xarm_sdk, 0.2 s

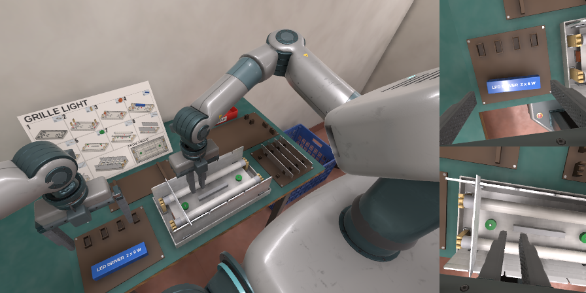R 420 66 121, 0 -1 -100, 3 -100 1, 22. L 394 344 166, 0 0 -100, 0 -100 0, 128. Base. Camera 54 221 734, 57 -37 -73, -51 -86 3
right.set_servo_cartesian([419.6, 65.9, 120.9, 179.7, 0.2, 1.9])
right.set_gripper_position(146)
left.set_servo_cartesian([394.3, 344.1, 166.2, 179.9, 0.1, 0.0])
left.set_gripper_position(850)
base.move(0.0, 0.0, 0.0)

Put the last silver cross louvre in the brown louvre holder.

right.set_servo_cartesian([417.8, 118.0, 123.6, 180.1, 0.0, 1.9])
left.set_servo_cartesian([394.4, 344.1, 166.3, 179.9, 0.0, 0.0])
base.move(0.1, 0.1, 0.0)
